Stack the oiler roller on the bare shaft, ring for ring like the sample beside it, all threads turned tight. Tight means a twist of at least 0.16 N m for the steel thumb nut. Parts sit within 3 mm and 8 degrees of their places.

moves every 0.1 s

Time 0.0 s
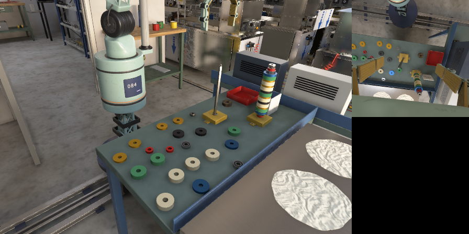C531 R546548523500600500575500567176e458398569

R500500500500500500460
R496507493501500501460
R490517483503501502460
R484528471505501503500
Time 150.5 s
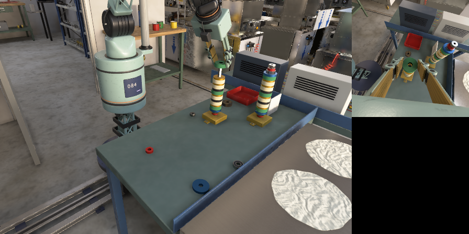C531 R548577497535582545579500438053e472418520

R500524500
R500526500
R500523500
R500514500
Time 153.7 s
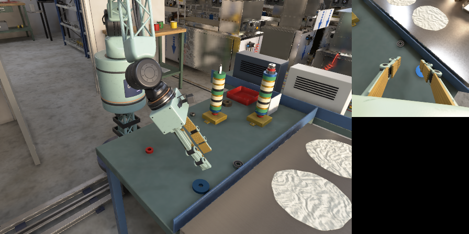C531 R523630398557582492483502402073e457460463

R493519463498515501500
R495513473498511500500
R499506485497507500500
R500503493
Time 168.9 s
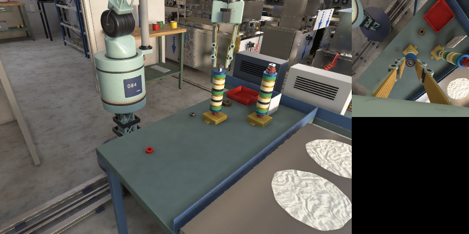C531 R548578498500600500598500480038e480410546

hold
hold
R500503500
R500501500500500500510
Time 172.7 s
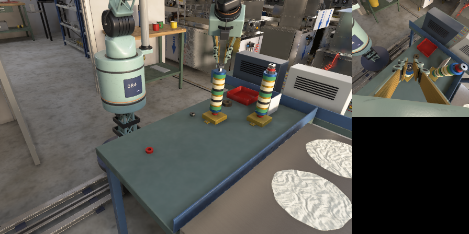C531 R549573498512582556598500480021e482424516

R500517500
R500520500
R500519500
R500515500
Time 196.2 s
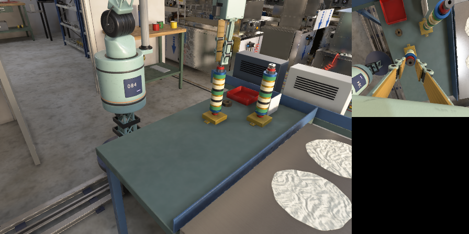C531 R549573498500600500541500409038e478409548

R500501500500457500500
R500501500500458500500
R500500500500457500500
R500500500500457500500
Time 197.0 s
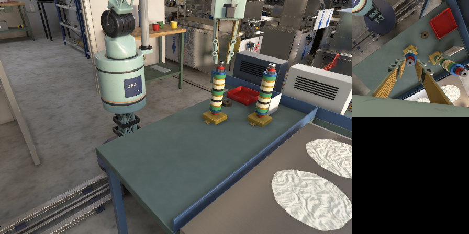C531 R549574498500600500600500509038e478409548

R500500500500457500500
R500500500500458501500
R500500500500457501500
R500501500500457500500
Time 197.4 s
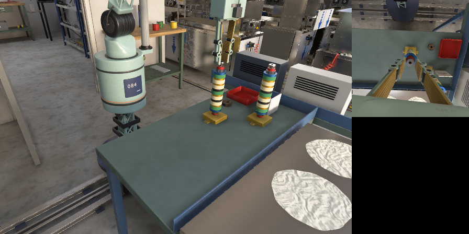C531 R549574498500600500576500565038e478409548

R500500500500457500500
R500500500500457500500
R500500500500457500500
R500501500500458500500
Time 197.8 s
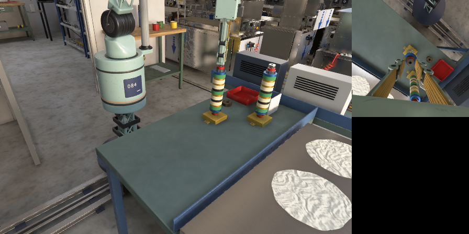C531 R549574498500600500525500597038e478409548

R500500500500457500500
R500500500500457500500
R500500500500457500500
R500500500500457500500
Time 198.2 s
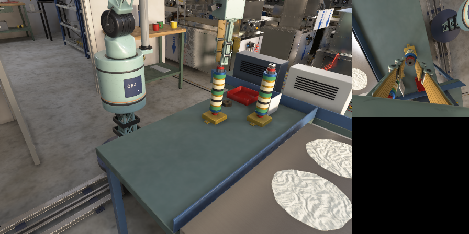C531 R549574498500600500464500593038e478409548

R500501500500457500500
R500500500500457500500
R500500500500457500500
R500500500500457500500
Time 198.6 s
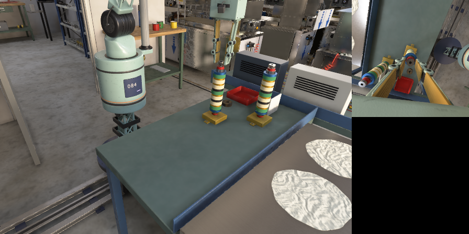C531 R549574498500600500417500555038e478409548

R500500500500457500500
R500500500500458500500
R500500500500457500500
R500500500500457500500
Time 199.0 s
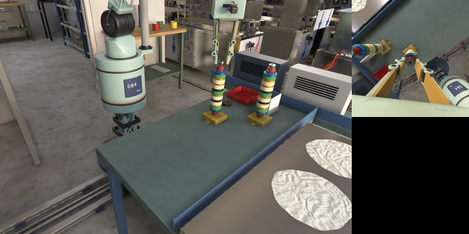C531 R549574498500600500400500497038e478409548

R500501500500457500500
R500501500500457500500
R500500500500457500500
R500500500500465500500
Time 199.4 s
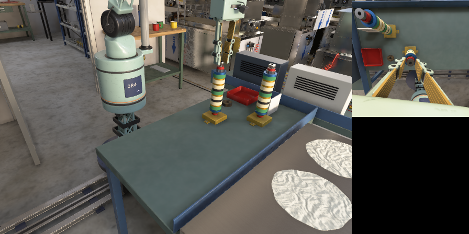C531 R549574498500600500420500440038e478409547

R500500500500481500500
hold
hold
R500500500500501500482
hold
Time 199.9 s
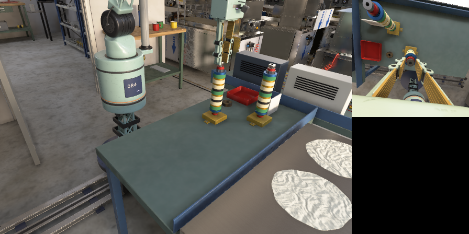C531 R549574498500600500426500432037e478409547

hold
hold
hold
hold
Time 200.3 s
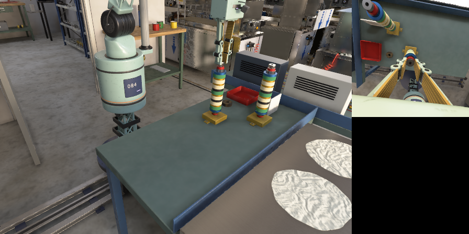C531 R549574498500600500426500433029e478409547

R500500500500508500500
R500500500500524500500
R500500500500537500500
R500500500500542500500
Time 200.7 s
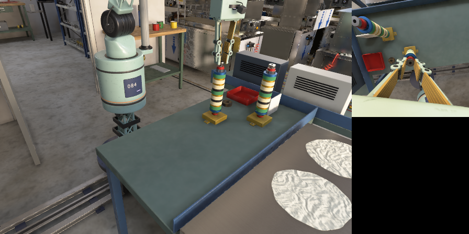C531 R549574498500600500407500464029e478409547

R500500500500543500500
R500500500500543500500
R500500500500543500500
R500500500500543500500
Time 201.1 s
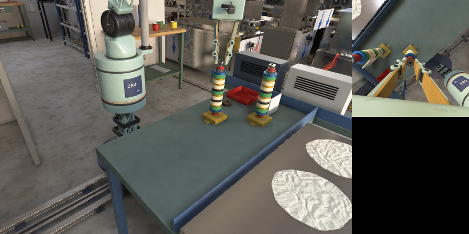C531 R549574498500600500403500525029e478409547

R500500500500543500500
R501500500500543500500
R501500500500543500500
R501500500500543500500
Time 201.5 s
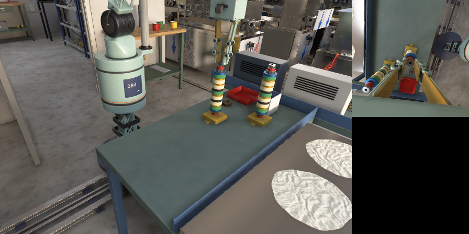C531 R549574498500600500435500576029e478409547

R500500500500543500500
R500500500500543500500
R500500500500543500500
R501500500500543500500
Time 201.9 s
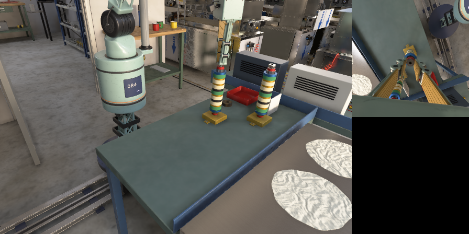C531 R549574498500600500491500600029e478409547

R501500500500543500500
R501500500500543500500
R501500500500543500500
R500500500500543500500
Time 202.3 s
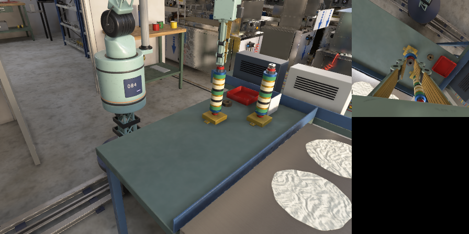C531 R549574498500600500550500586029e478409547

R500500500500543500500
R500500500500543500500
R501500500500543500500
R501500500500543500500
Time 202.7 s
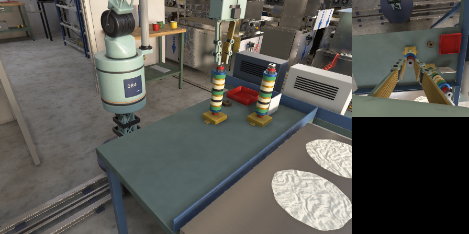C531 R549574498500600500591500541029e478409547

R501500500500543500500
R500500500500543500500
R500500500500543500500
R500500500500543500500
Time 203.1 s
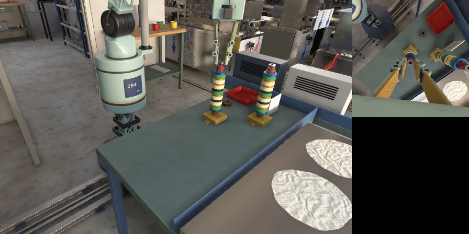C531 R549574498500600500598500481029e478409547

R501500500500543500500
R501500500500543500500
R500500500500543500500
R500500500500543500500
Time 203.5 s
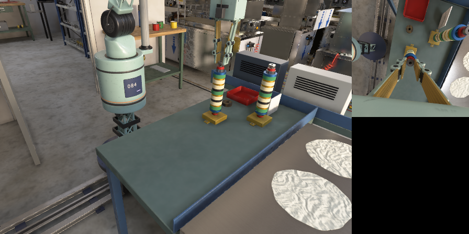C531 R549575498500600500569500427029e478409547

R500500500500544500500
R500500500500543500500
R500500500500543500500
R500500500500543500500
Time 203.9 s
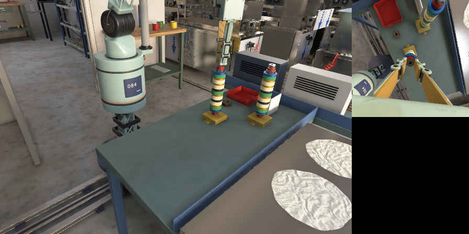C531 R549575498500600500513500401029e478409547

R500500500500543500500
R500500500500543500500
R500500500500532500500
R500500500500515500500
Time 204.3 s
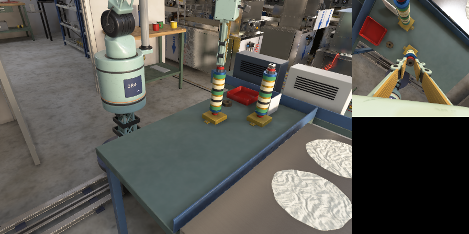C531 R549575498500600500463500407029e478409547

R500500500500504500500
hold
hold
R500500500500500500510
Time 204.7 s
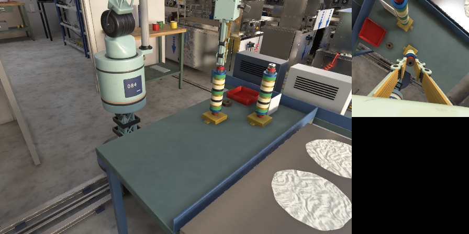C531 R549575498500600500462500408029e478409547

R500500500500500500509
hold
hold
hold
R500500500500489500500
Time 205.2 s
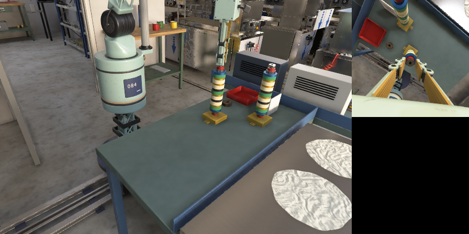C531 R549575498500600500462500408038e478409547

R500500500500472500500
R500500500500460500500
R500500500500457500500
R500500500500457500500
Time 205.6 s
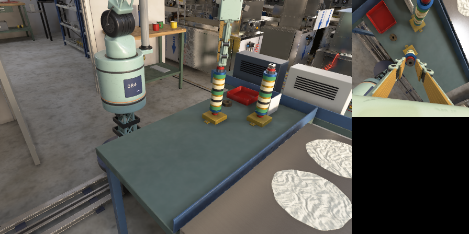C531 R549575498500600500509500400038e478409547

R500500500500457500500
R500500500500457500500
R500500500500457500500
R500500500500457500500
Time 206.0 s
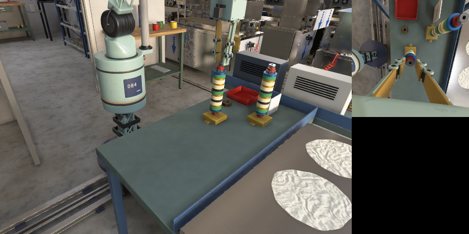C531 R549575498500600500565500424038e478409548

R500500500500457500500
R500500500500457500500
R500500500500457500500
R500500500500457501500
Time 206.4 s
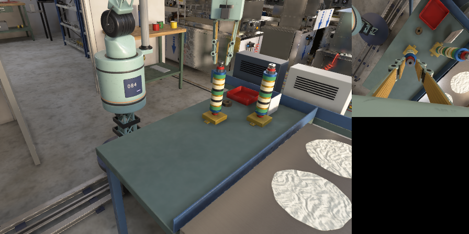C531 R549575498500600500597500476038e478409547

R500500500500458501500
R501500500500457500500
R500500500500457500500
R500499500500457500500
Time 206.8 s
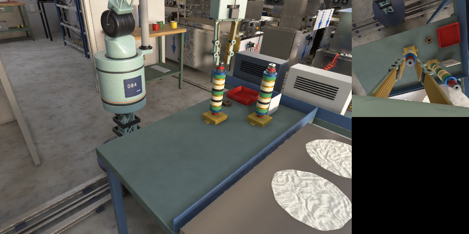C531 R549575498500600500593500537038e478409547

R500500500500457500500
R500500500500457500500
R500500500500457500500
R500500500500457500500
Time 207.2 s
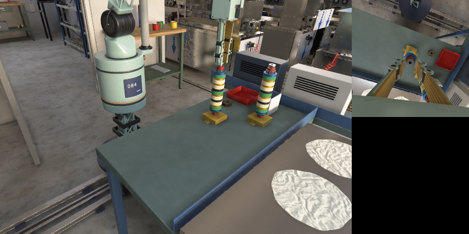C531 R549575498500600500554500584038e478409547

R500500500500457500500
R500500500500457500500
R500500500500457500500
R499500500500458500500
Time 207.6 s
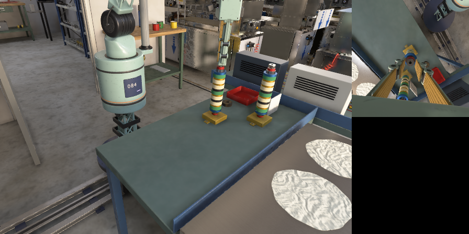C531 R549574498500600500496500600038e478409547

R500500500500457500500
R500500500500457500500
R500500500500457500500
R500500500500457500500
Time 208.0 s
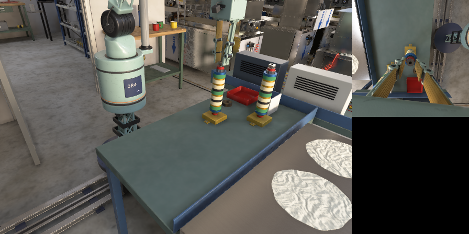C531 R549574498500600500439500579038e478409547

R500500500500457500500
R500500500500457500500
R500500500500457500500
R500500500500457500500
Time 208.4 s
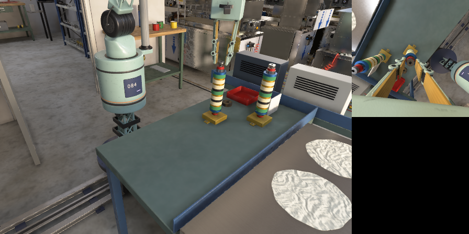C531 R549574498500600500404500529038e478409547

R500500500500457500500
R500500500500457500500
R500500500500457500500
R500500500500457500500
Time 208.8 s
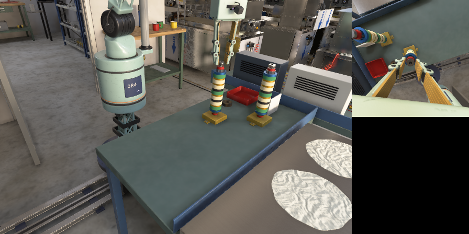C531 R549574498500600500405500468038e478409547

R500500500500458500500
R500500500500471500500
R500500500500488500500
hold
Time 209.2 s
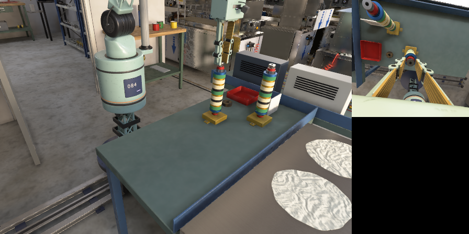C531 R549574498500600500427500432038e478409547

R500500500500500500482
hold
hold
hold
hold
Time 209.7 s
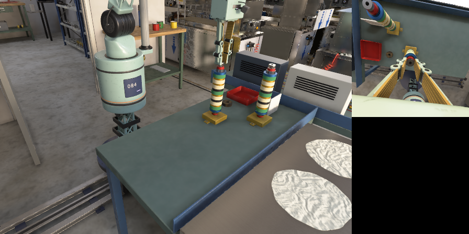C531 R549574498500600500427500432029e478409547

hold
R500500500500502500500
R500500500500514500500
R500500500500530500500
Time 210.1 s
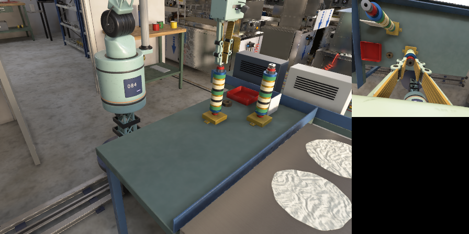C531 R549574498500600500422500437028e478409547

R500500500500541500500
R500500500500543500500
R500500500500543500500
R500500500500543500500
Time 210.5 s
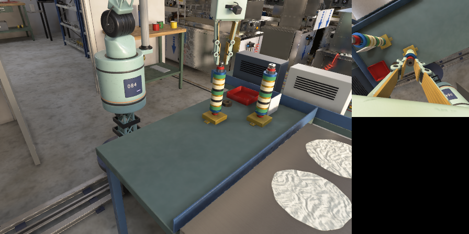C531 R549574498500600500400500492028e478409547

R500500500500543500500
R500500500500543500500
R500500500500543500500
R500500500500543500500
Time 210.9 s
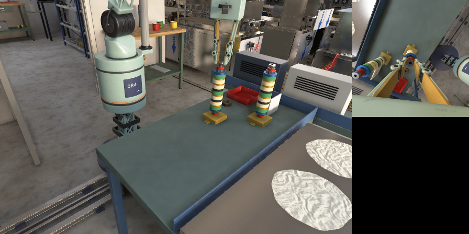C531 R549575498500600500414500551028e478409547

R501500500500543500500
R501500500500543500500
R500500500500543500500
R500500500500543500500
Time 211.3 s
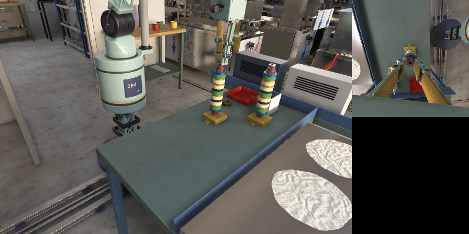C531 R549575498500600500460500592028e478409547

R500500500500543500500
R501500500500543500500
R501500500500543500500
R501500500500543500500
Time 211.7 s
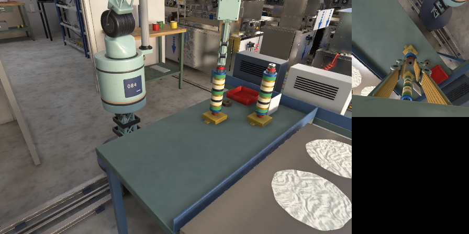C531 R549575498500600500520500598028e478409547

R500500500500543500500
R500500500500543500500
R500500500500543500500
R501500500500543500500
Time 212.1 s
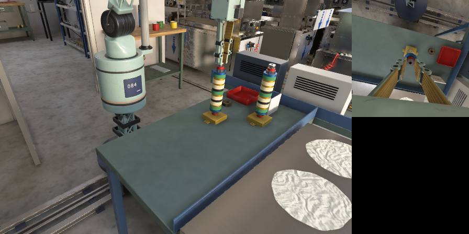C531 R549575498500600500573500568028e478409547

R501500500500543500500
R501500500500543500500
R500500500500543500500
R500500500500543500500
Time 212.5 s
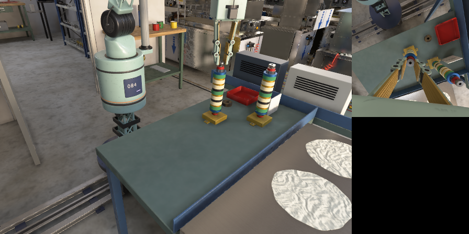C531 R549575498500600500599500513028e478409547

R500500500500543500500
R501500500500543500500
R501500500500543500500
R501500500500543500500
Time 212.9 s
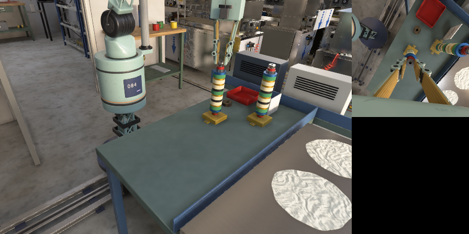C531 R549575498500600500588500453028e478409547

R500500500500543500500
R500500500500543500500
R500500500500543500500
R501500500500543500500
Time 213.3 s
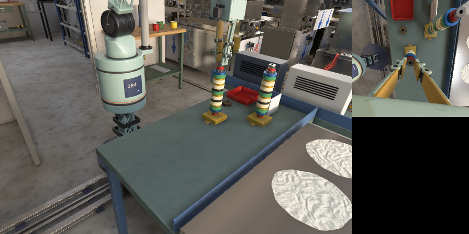C531 R549575498500600500545500411028e478409547

R500500500500543500500
R500500500500543500500
R500500500500543499500
R500500500500540499500
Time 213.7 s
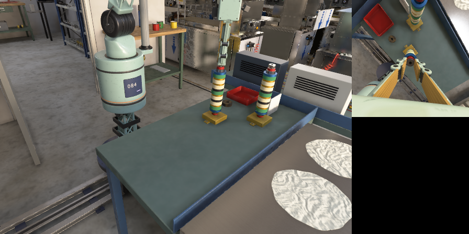C531 R549575498500600500485500401028e478409547

R500500500500526500500
hold
hold
hold
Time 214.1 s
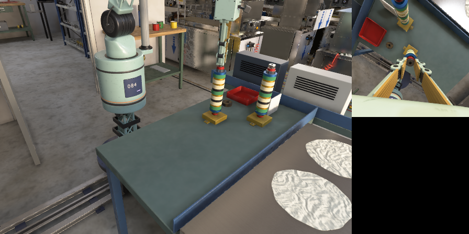C531 R549575498500600500463500407028e478409547

R500500500500500500510
R500500500500500500509
hold
hold
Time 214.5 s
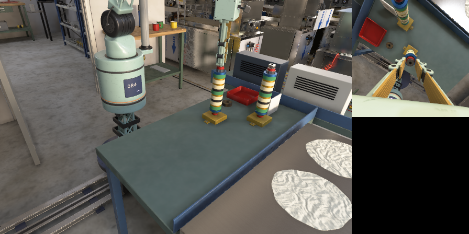C531 R549575498500600500463500407039e478409547

hold
hold
R500500500500491500500
R500500500500475500500
